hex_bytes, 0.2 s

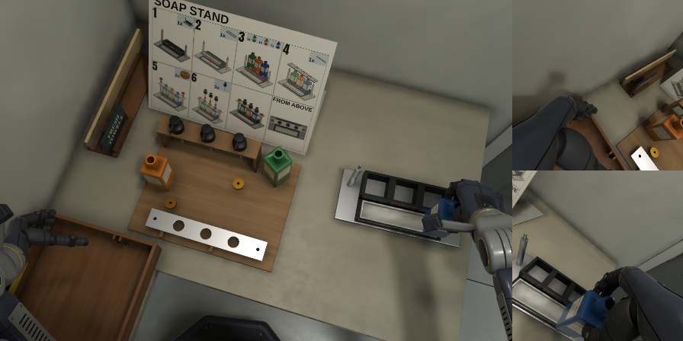R 374 886 244, 1 100 0, 24 0 97, 43, tips 15 17 124, 24 75 125, 6 75 125, -10 43 56, -22 41 51. L -375 875 210, 59 75 30, 75 -39 -53, 96, tips 15 12 123, 21 -106 124, 4 -106 125, -13 -107 122, -28 -104 102. Base. Camera 1072, -1 94 35, 100 1 0

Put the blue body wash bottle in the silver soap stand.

7A1A1C845800800800B5F800800800800800800800800800800800800800800800805800805800800800000800800800800800800800800800800800800800800800800800800
